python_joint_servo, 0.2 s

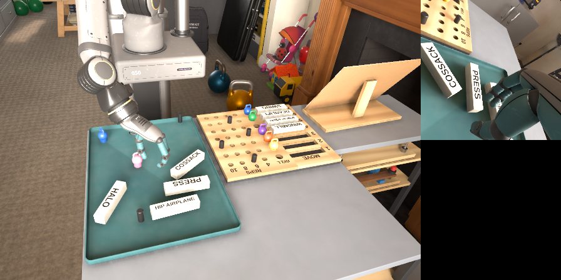R joints 32 50 19 90 39 35 -103, 546 -47 90, 1 1 -100, 63 77 1, 33, tips 13 17 104, 17 62 106, 4 62 106. Torso joints 515. Base. Camera 1096 -95 548, -76 26 -60, 29 96 5
arm.servo_j([0.565, 0.871, 0.330, 1.573, 0.674, 0.615, -1.797])
arm.gripper.move(0.033)
arm.move_thumb(0.013, 0.017, 0.104)
arm.move_index(0.017, 0.062, 0.106)
arm.move_middle(0.004, 0.062, 0.106)
torso.move(0.515)
base.move(0.000, 0.000, 0.000)

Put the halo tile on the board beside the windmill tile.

arm.servo_j([0.589, 1.054, 0.255, 1.221, 0.554, 0.891, -1.834])
arm.move_thumb(0.013, 0.016, 0.104)
arm.move_middle(0.004, 0.063, 0.106)
